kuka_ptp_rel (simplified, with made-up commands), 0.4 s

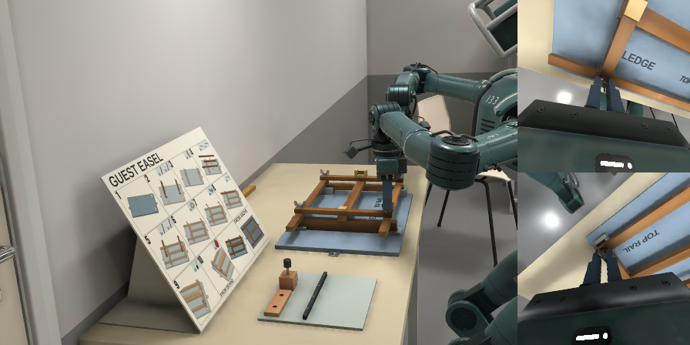R joints 101 29 -92 119 -81 88 -68, 351 -65 866, 0 0 -100, 39 92 0, 11. L joints 89 62 -80 127 -84 98 72, 354 233 863, -1 0 -100, 12 -99 0, 11. Torso joints 255. Base. Camera 214 1632 1323, 30 -92 -26, -95 -29 -6

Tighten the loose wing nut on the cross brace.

R: PTP_REL {A1 2.30, A2 -0.20, A3 -2.50, A4 0.02, A5 1.10, A6 -2.12, A7 47.37}
R: GRIP(0.0)
L: PTP_REL {A1 -1.84, A2 -0.08, A3 2.01, A4 0.38, A5 -0.83, A6 0.71, A7 -47.56}
L: GRIP(0.0)
